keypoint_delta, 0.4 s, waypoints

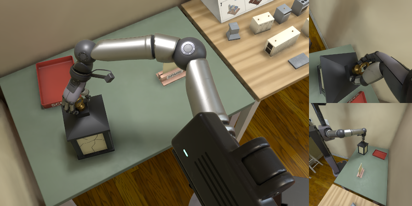R -245 944 557, 7 100 7, -67 10 -74, 41, tips 13 13 105, 18 66 105, 4 66 105, -10 66 102. Base. Camera 2002, -1 86 51, 100 1 0

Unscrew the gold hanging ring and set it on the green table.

R495499507530500430482499532t500500500i500500500m500500500r500500500 B500500500
